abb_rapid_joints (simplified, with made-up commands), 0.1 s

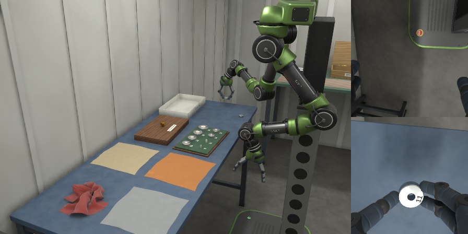R joints 46 10 101 30 -87 130, 449 -526 940, -3 -1 -100, -99 -15 3, 25, tips 0 -21 144, 12 22 146, -12 21 146. L joints 0 -49 123 0 -103 -6, 117 211 804, 19 -6 -98, -98 7 -20, 126, tips 0 75 145, 12 -74 147, -12 -74 147. Torso joints 698. Base. Camera -122 1648 1690, 38 -85 -38, -91 -40 -1
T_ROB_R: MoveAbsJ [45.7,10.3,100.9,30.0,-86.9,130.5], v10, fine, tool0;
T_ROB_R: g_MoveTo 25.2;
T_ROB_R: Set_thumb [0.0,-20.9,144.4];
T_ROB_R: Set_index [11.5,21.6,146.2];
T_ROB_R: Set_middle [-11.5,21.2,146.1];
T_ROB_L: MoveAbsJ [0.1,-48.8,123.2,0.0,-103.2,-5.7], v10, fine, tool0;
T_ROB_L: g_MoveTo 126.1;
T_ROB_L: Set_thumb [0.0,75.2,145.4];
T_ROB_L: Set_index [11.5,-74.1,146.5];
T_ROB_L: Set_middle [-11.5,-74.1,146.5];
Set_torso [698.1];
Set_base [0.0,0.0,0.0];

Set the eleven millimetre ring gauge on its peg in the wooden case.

T_ROB_R: MoveAbsJ [42.3,6.5,107.2,31.2,-90.5,129.2], v300, fine, tool0;
T_ROB_R: g_MoveTo 10.3;
T_ROB_R: Set_thumb [0.0,-9.6,140.7];
T_ROB_R: Set_index [11.5,12.7,143.9];
T_ROB_R: Set_middle [-11.5,11.4,143.2];
T_ROB_L: MoveAbsJ [0.2,-48.8,123.2,0.0,-103.2,-5.8], v10, fine, tool0;
Set_base [0.0,0.2,0.0];
